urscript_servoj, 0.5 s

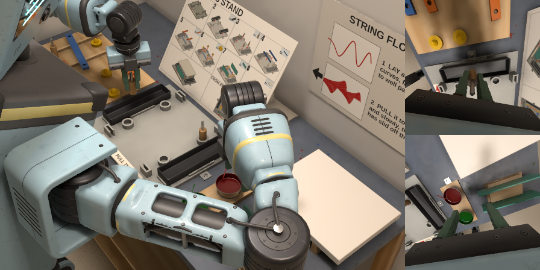R joints 113 71 -80 128 92 -95 76, 394 -317 147, 0 0 -100, -33 -94 0, 62. L joints 109 37 -85 108 84 -92 129, 475 148 89, -1 0 -100, 86 -52 -1, 19. Torso joints 400. Base. Camera -193 -803 995, 51 51 -69, 71 -71 -1
servoj([1.9666, 1.2386, -1.3992, 2.2338, 1.6068, -1.6617, 1.3327]) # right
rq_move(111) # right
servoj([1.8961, 0.6447, -1.4892, 1.8810, 1.4639, -1.6022, 2.2595]) # left
rq_move(212) # left
set_torso([0.400])
set_base([0.000, 0.000, 0.0000])

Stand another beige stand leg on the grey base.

servoj([1.9672, 1.2380, -1.3987, 2.2347, 1.6077, -1.6620, 1.3343]) # right
servoj([1.9054, 0.4029, -1.5074, 1.5722, 1.4415, -1.5737, 2.2449]) # left
rq_move(233) # left
set_base([0.000, 0.000, -0.0004])
